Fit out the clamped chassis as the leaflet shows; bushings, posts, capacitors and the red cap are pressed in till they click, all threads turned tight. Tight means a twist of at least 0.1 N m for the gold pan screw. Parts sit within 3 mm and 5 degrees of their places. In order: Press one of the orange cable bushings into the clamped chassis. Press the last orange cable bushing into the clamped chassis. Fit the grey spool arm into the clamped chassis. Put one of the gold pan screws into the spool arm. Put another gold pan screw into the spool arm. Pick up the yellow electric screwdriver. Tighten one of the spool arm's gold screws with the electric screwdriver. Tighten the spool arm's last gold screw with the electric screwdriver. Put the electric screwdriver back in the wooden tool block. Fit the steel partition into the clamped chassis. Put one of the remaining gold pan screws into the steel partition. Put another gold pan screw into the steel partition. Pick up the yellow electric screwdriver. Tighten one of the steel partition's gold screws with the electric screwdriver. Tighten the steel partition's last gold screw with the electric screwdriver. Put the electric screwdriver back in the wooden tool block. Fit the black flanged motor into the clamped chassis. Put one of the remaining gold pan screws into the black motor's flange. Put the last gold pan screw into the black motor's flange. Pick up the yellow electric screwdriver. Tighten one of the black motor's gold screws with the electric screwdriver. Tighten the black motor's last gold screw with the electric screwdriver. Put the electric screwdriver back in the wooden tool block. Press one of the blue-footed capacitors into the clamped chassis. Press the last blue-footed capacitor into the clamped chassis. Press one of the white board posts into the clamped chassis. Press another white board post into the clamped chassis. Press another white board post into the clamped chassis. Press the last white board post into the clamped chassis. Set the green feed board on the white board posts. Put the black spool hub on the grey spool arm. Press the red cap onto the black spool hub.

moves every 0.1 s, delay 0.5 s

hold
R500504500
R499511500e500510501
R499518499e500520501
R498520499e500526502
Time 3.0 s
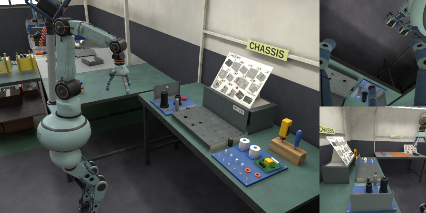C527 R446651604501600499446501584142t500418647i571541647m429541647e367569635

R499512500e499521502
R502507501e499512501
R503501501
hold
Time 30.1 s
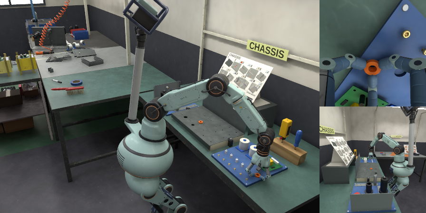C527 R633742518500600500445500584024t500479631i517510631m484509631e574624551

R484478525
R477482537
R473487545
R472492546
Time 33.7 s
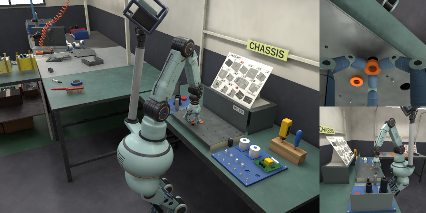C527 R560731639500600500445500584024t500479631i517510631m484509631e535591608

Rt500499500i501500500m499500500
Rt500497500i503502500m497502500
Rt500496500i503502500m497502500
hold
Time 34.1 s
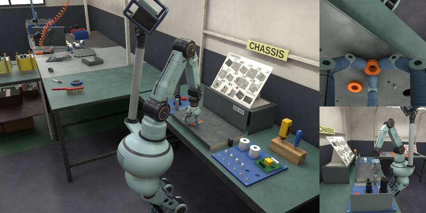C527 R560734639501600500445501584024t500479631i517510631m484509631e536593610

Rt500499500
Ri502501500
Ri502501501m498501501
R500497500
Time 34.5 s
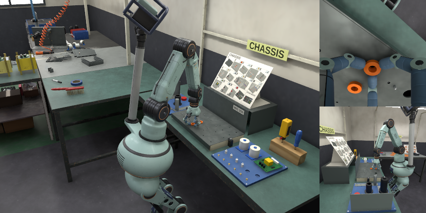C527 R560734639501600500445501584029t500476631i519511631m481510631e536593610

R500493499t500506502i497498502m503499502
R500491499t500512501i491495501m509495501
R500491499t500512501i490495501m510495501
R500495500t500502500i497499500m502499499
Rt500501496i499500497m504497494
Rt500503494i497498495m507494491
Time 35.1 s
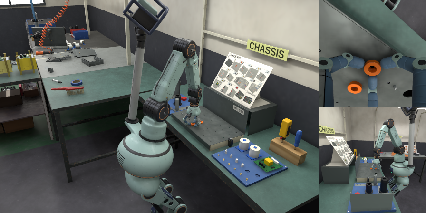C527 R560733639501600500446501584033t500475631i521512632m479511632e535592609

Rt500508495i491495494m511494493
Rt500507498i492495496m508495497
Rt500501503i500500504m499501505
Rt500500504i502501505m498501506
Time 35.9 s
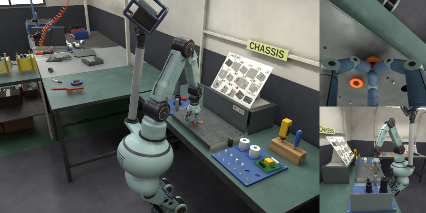C527 R560731639502600500446501584003t500489629i508504629m493504628e534591608

R500505500t500505497i494497496m506496496
R500508500t500505498i493496496m507496496
R500510500t500499501i500501501m499501501
R500511500t500498503i502503503m498502503
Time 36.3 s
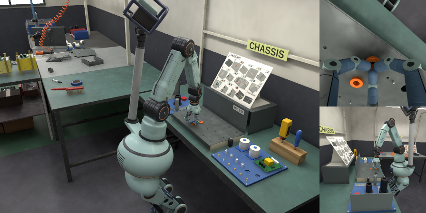C527 R560731639502600500446501584004t500489631i508505631m492505631e534591608

R500514500
R500512500t500497505i502504505m497502505
R500509500t500488506i510508506m489507506
R500502500t500481507i516512506m483510506
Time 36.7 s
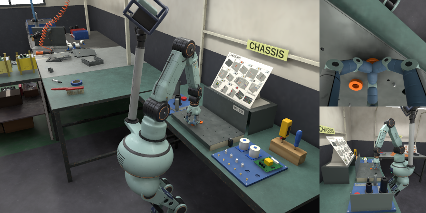C527 R560733639502600500446501584000t500491630i507502629m493503629e535592609

R500494500t500478507i519514506m481512506
R500490499t500481505i517512505m483510504
R500488499t500494501i506503501m495503501
R500492500t500505498i497497499m503498499
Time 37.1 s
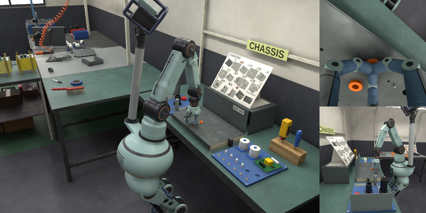C527 R560733639502600500445501584001t500491629i508503629m493504629e536592609

Rt500508497i494495498m506496498
hold
Rt500503499i497498499m503498499
R500499500
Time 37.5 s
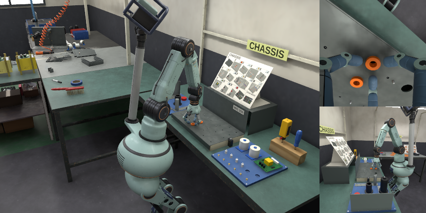C527 R561729639502600500445501584045t500470635i526516635m474515634e533590607

R500496500
R500493500
R499493501
R499494502
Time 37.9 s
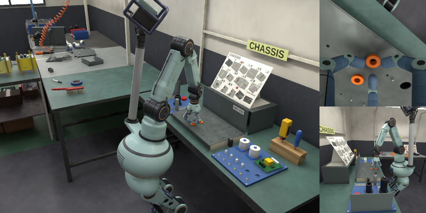C527 R561729639502600500446501584031t500477633i520512633m480512633e533590606

R500496502
hold
hold
hold
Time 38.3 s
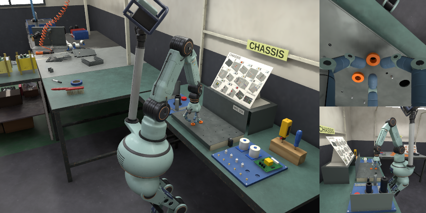C527 R560726639502600500446501584030t500477633i520512633m480511633e531589605

Rt500498502i502501502m498501502
Rt500485510i513507510m487508510
Rt500465516i531518516m468518516
Rt500453512i544525512m456526512
Rt500457504i539522504m461522504
Rt500473498
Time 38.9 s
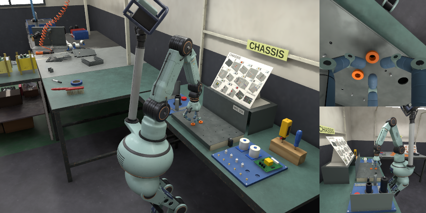C527 R560725640502600500446501584030t500477633i520512633m480511633e531588605

hold
Rm497502499
Ri501501499
R499499503t500512500i490495499m510495499
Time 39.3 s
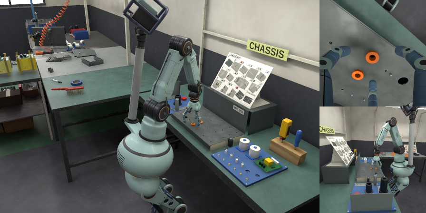C527 R560725640502600500446501584135t500425649i566538649m434538649e531588605

R497497508t500513500
R494494518500501500500t500511499i491495499m509495499
R490489529t500507499i491495499m509495499
R487486539500502500500t500505500i490494500m510494500
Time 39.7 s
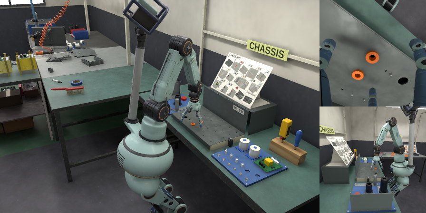C527 R560725640502600500446501584142t500419647i570540647m429541647e531588605

R486484545t500505500i490494500m510494500
R485484548500502501500t500505500i489494500m511494500
R485484549500502501500t500507500i490494500m510494500
R485483548501502501500t500508500i490494500m510494500
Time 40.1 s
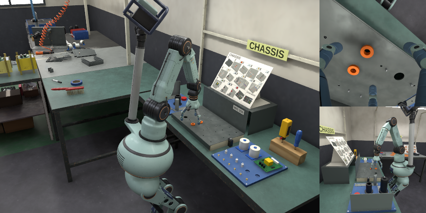C527 R558722647502600500446501584120t500433647i559534647m441534647e529588606

R484482548501502501500t500509500i490494500m510494500
R485482548501502501500t500509500i490494500m510494500
R485484549501502500500t500508500i490494500m510494500
R484488548500502500500t500509500i491494500m509494500
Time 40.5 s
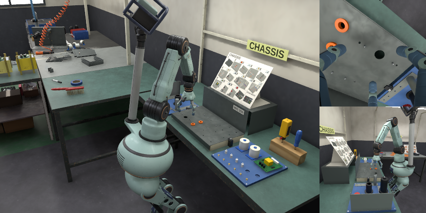C527 R550714670501600499449501586092t500441647i544526647m456526647e526590613

R483493548500502501500t500512500i496497500m504497500
R485501543t500512500i496498500m504498500
R489509532501501500500t500511500
R494513519t500502499i494497499m506497499
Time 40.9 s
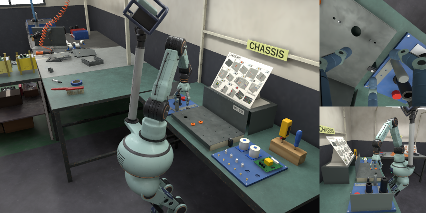C527 R544707691501600500452501588067t500452647i533519647m467519647e524593622

R497514508t500504500i499500500m501500500
R499511502t500504499i495497499m505497499
Rt500503500i502501500m498501500
hold
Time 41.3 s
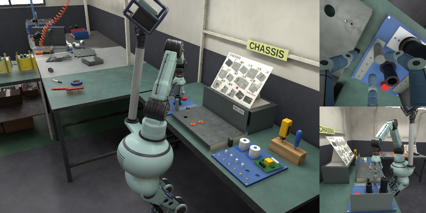C527 R538708708500600499454501589051t500465647i528516647m472516647e522601634

hold
R500504499
R500508499
R500514500501500500500
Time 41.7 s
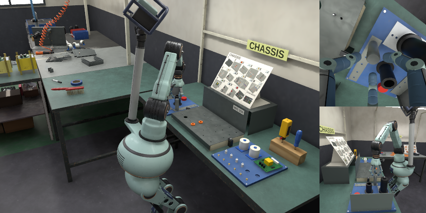C527 R537712709500600500454500589044t500468646i525515646m475515646e522603636

R499518500
R499520500
R500519500
R500515500
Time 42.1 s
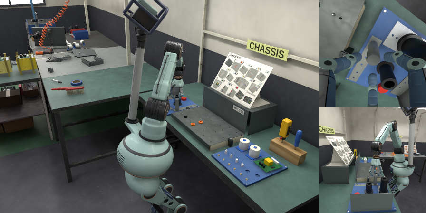C527 R537713709500600500454500589048t500468646i528516646m472516646e523604637

R500509500
R500504500
hold
hold
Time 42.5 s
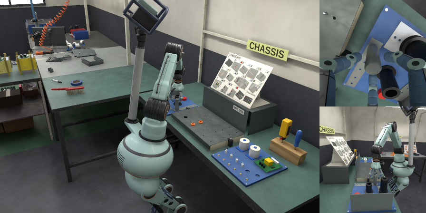C527 R537722709500600501454499589048t500468646i528516646m472516646e523607640

Rt500504500i496498500m504498500
hold
Rt500504500
Rt500504500i496498500m504498500
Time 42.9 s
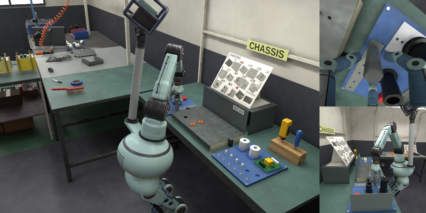C527 R537724709500600501454499589048t500468646i528516646m472516646e524608641

Rt500504500i496498500m504498500
Rt500504500i496498500
Rt500504500i496498500m504498500
Rt500504500i496498500m503498500
Rt500504500i496497500m503498500
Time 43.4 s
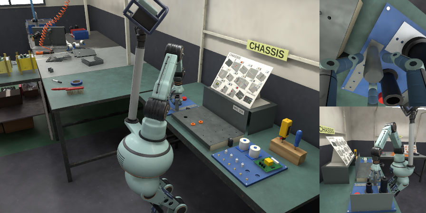C527 R537724709500600501454499589039t500473646i524514646m476514646e524608641

Rt500499500i501500500m504497500
R500501500t500515493i481488489m519489490
Rt500530482i463479471m536479472
Rt500534478i460477465m538478466
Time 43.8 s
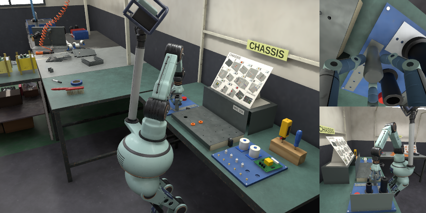C527 R537724709500600501454499589029t500478647i520512647m481512647e524608641

Rt500529483i465479472m534481473
hold
hold
R500493500
R500484499500501500500
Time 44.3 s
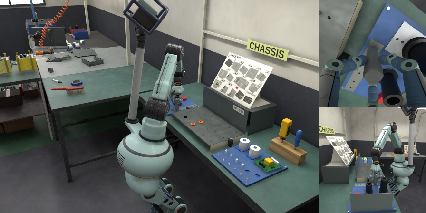C527 R537724709500600501454499589024t500480645i518511646m483509645e524608641

R498473497500508500500t500530481i463477469m535481470
R496464493500516500500
R499466488500524500500t500533478i460475463m539479465
R504473484500531500500t500536474i457474457m541477459
R511480482499535500500t500537472i456473454m542476456
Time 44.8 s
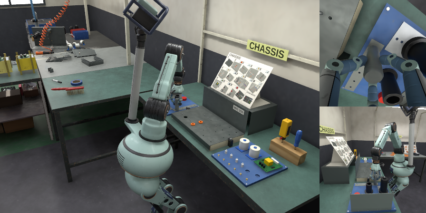C527 R537720709500600501456499590025t500480645i518511646m483510645e523607640

R517485482499535500500
R524489483499534500500t500537473
R531491484499534500500
R538492486500535499500
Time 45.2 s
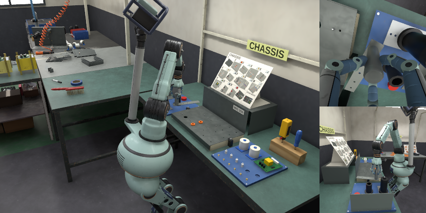C527 R537708704500600501487499599024t500481645i518511646m484510645e522599631

R542494488500535499500
R545500491500534500500
R548506494500532500500
R542514497499526500500
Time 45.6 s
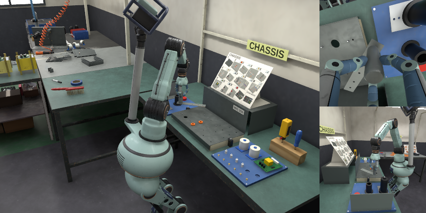C527 R547703696500600500539500592024t500481644i518512646m484510645e525596625

R532519499499520500500
R517518500500511499500
R506514500
R501507500
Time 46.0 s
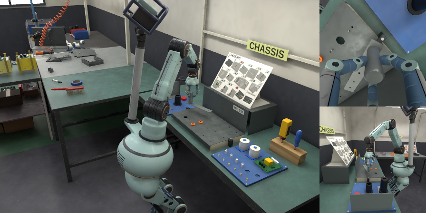C527 R566703692500600501579500562024t500481644i518512646m484510645e532598624

hold
Rt500536474i457471454m543477457
hold
R499500500
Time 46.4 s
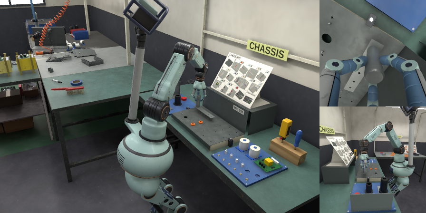C527 R576710692500600500589500545024t500481644i518512646m484510645e537603628

R499503499500500499500
R499505499501500498500
R498507499
R499508499501500499500
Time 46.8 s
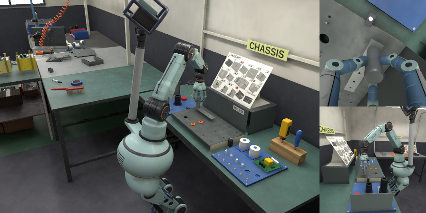C527 R576711692500600500589500545024t500481645i519511646m484510645e538603628

R499508499500500499500
R500506500
R500505500
R500505500t500529482i462477468m534480471
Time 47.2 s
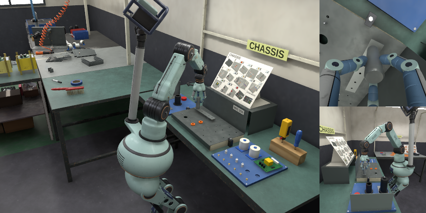C527 R575713692502600501589498545024t500481645i519511646m485510645e537603628

Rt500511495i485491492m513492493
Rt500499500i500501500m499500501
Rt500497500i502501500m497501500
Rt500495500i503502500m496502500
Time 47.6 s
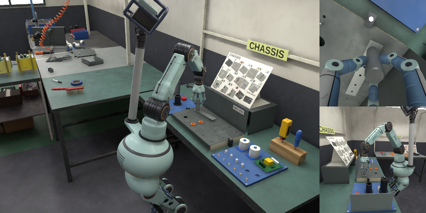C527 R575716692503600501589497545024t500481644i520511646m486511644e538604629

Rt500492501i504502500m492504501
Rt500492501i504503500m491504501
Rt500495501i503502500m493502501
Rt500498501i501501500m497501501
hold
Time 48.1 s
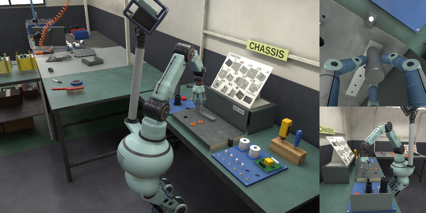C527 R575717692503600501589497545030t500478645i522513646m483512645e538605629

hold
hold
R500498501498498500500
R500497502496497499500m499500500
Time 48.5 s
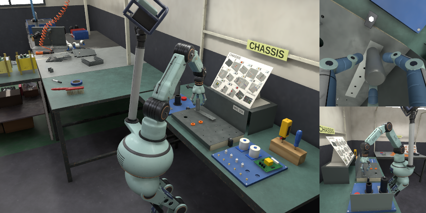C527 R575717692503600501589497545044t500470646i526515646m474515647e538605629

R500497502495496499500
R500498502496496499500
R500498501497497500500
hold
R500500500
Rt500505500i496498500m504497500
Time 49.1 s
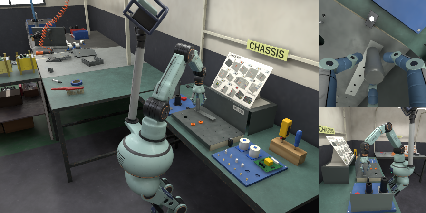C527 R575716692504600497587498549045t500470646i526515646m474515647e538606631

hold
Rt500505500i496498500m505498500
Rt500505500i496498500m505498500
Rt500505500i496498500m505498500
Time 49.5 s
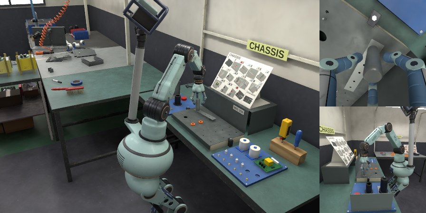C527 R575716692504600494586500551045t500470646i526515646m473515647e537606632

Rt500505500i496498500m504497500
Rt500499500i500499500m504497500
Rt500501500i499499500m501499500
Rt500517492i479488489m520488489
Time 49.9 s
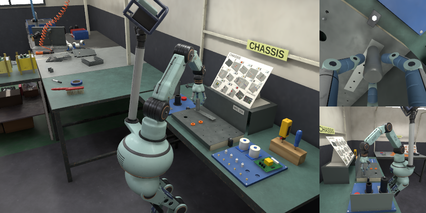C527 R575716692504600494586500551032t500477647i521512646m479512647e537606632

Rt500532481i463479472m536480472
Rt500532481i463479471m536480471
Rt500530481i464478471
Rt500529482m534481472
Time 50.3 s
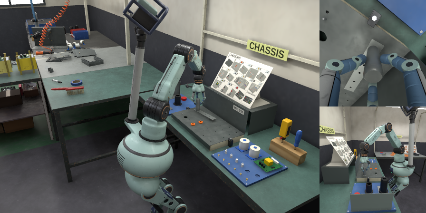C527 R575716692504600494586500551029t500477647i521512647m482510647e537606632

hold
hold
R500497501
R500495500
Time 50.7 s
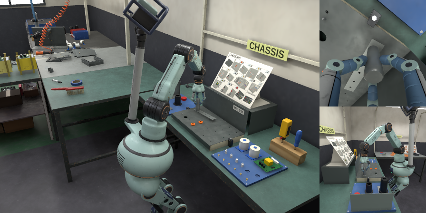C527 R575716692504600494586500551024t500481646i518512646m484509646e538606632

R500495500501501500500
R500495499502502501500
R500496499503503501500t500532479i461474465m538479466
R500497499503504501500t500535475i458473459m541477460
R500498499503503502500t500538471i456472453m543476454
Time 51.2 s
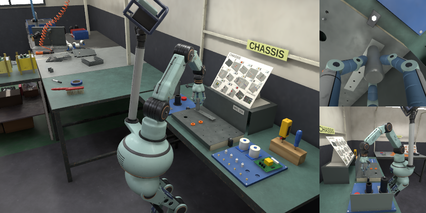C527 R575715692504600495586500551024t500481646i518512646m484509646e537606631

R501498499502502501500
Rt500538472i456471453m543476455
R500499500500501500500
hold
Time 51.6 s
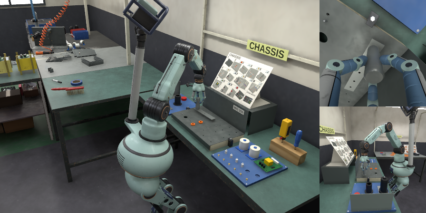C527 R575714692502600499588499547024t500481645i519512646m484509646e537605629

hold
R500500499
R500500498501501499500
R500500498
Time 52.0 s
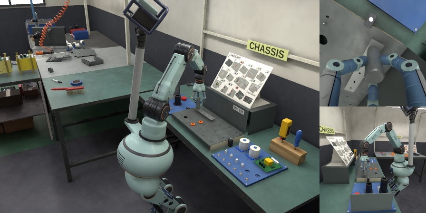C527 R575714692501600500589499545024t500482645i519512646m485510645e538604629

R500500498
hold
hold
hold
R500500500501501499500
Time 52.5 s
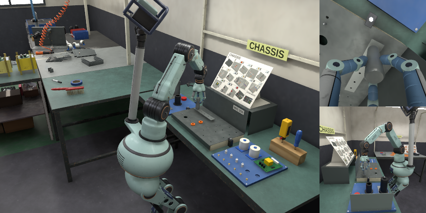C527 R575714692502600501590498544024t500482645i519512646m485510645e537604628

R500501500
R500502500
R500503500
R500504500
R500504499
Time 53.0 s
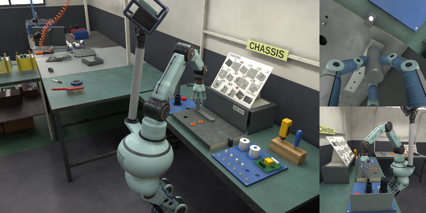C527 R575714692502600501590498544024t500482645i519512646m485510645e537603628

R500503499t501537473i456471452
R500503500t500530481i462475467m536480469
Rt500511495i485490492m514492492
Rt500499500i501500500m499500500
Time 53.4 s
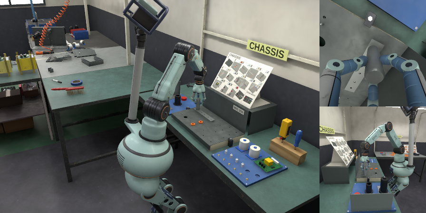C527 R575716692502600502590497544024t500482645i519512646m485510645e538604628

Rt500497500i502501500m498501500
Rt500495500i504502500m496502500
Rt500491500i506503500m492505500
Rt500491501i506502500m491505500
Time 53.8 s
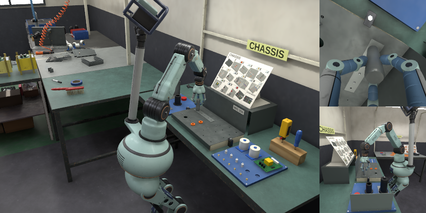C527 R575717691502600502590497544024t500481645i519512646m484510646e538604628

Rt500495501i503501500m494503501
hold
Ri499499500
hold
